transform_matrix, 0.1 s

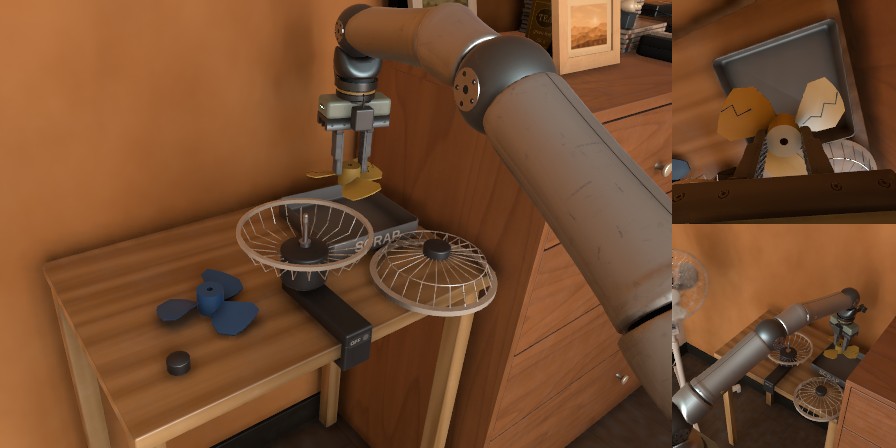R 727 -188 130, 0 1 -100, -28 -96 0, 35. Camera 34 387 521, 68 -54 -49, -60 -80 6
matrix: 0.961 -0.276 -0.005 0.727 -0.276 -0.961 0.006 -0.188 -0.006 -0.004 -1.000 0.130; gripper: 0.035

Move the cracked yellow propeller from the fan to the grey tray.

matrix: 0.961 -0.277 0.000 0.733 -0.277 -0.961 0.003 -0.197 -0.001 -0.003 -1.000 0.101; gripper: 0.025
